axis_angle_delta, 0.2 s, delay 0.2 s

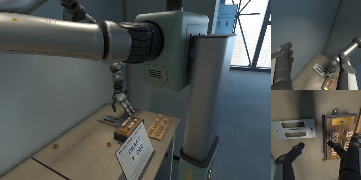R 434 -33 902, 0 1 -100, -98 -20 0, 65, tips 0 -42 145, 23 99 132, 0 41 147, -23 100 132. L 492 137 1457, 67 -60 -43, -67 -74 -1, 126, tips 0 76 145, 23 -74 147, 0 -74 147, -23 -74 147. Base. Camera -237 598 1423, 59 -71 -37, -77 -63 -3

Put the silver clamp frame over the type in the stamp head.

right position: 9.0 -0.3 -3.5; rotation: -0.91 0.41 0.10 0.7; gripper: 6.6; thumb: 0.0 -0.1 0.0; index: 0.0 0.4 -0.4; middle: 0.0 0.0 0.0; ring: 0.0 0.3 -0.3
left position: 0.0 0.0 0.1; rotation: 0.28 -0.94 -0.21 0.1
